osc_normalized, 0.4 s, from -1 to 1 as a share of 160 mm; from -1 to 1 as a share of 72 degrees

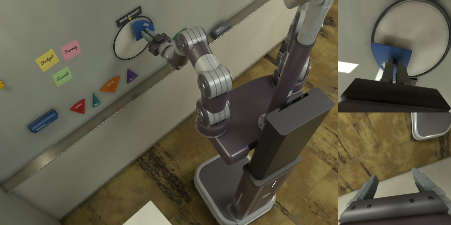R 296 -459 853, 0 0 -100, 0 100 0, 94. L 576 205 1176, 98 20 0, -20 98 0, 13. Base. Camera -430 583 2237, 47 -21 -86, -49 -87 -6

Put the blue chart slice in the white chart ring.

[0.000, 0.000, 0.000, 0.000, 0.000, 0.000, -1.00, 0.066, 0.006, 0.007, -0.013, 0.000, 0.007, 0.76, 0.000, 0.000, 0.000]
